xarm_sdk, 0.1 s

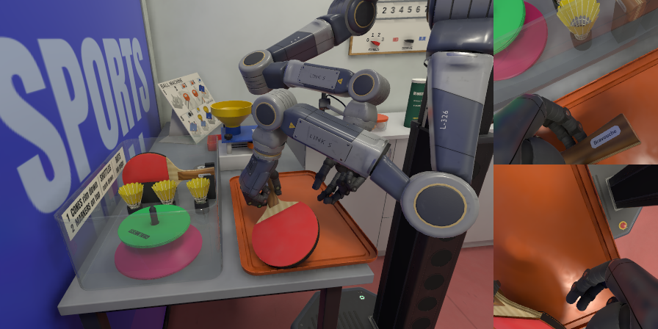R 246 112 119, 71 42 -56, -49 -27 -83, 34, tips 15 22 124, 24 71 125, 6 71 125, -10 41 66, -21 39 60. L 352 51 83, -49 -27 -83, -86 -1 51, 23, tips 14 -27 124, 24 -64 125, 6 -65 125, -10 -43 56, -22 -42 51. Base. Camera 450 653 435, -7 -91 -40, -100 9 -3
right.set_servo_cartesian([246.4, 112.4, 119.4, -124.0, 0.5, -59.8])
right.set_gripper_position(299)
right.move_thumb(15.1, 22.4, 124.4)
right.move_index(23.7, 71.0, 125.4)
right.move_middle(6.1, 71.3, 125.1)
right.move_ring(-9.6, 40.6, 66.4)
right.move_little(-20.8, 39.4, 59.7)
left.set_servo_cartesian([351.7, 50.8, 82.7, 148.5, -13.2, -81.2])
left.set_gripper_position(201)
left.move_thumb(13.9, -26.6, 124.3)
left.move_index(24.0, -63.9, 125.4)
left.move_middle(5.8, -64.5, 124.9)
left.move_ring(-10.0, -43.0, 55.6)
left.move_little(-21.8, -41.9, 50.7)
base.move(0.0, 0.0, 0.0)

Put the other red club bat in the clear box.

right.set_servo_cartesian([247.1, 110.6, 119.5, -124.2, 0.8, -59.7])
right.set_gripper_position(298)
right.move_thumb(15.3, 22.2, 124.5)
right.move_index(23.6, 70.6, 125.4)
right.move_middle(6.1, 72.0, 125.1)
right.move_ring(-9.8, 40.3, 66.0)
right.move_little(-21.3, 39.7, 59.2)
left.set_servo_cartesian([352.3, 49.5, 82.7, 148.3, -13.0, -81.1])
left.set_gripper_position(67)
left.move_thumb(20.3, -55.7, 114.2)
left.move_index(22.0, -49.8, 120.6)
left.move_middle(5.3, -51.4, 119.2)
left.move_ring(-10.2, -42.5, 56.0)
left.move_little(-21.4, -41.9, 50.8)
